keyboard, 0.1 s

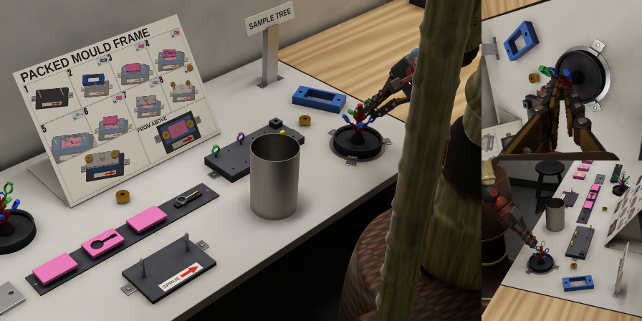R 298 817 1316, -40 79 46, 54 61 -59, 7. Camera 1739, 0 59 81, 100 1 0

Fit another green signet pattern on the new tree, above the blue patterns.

> r1 z11
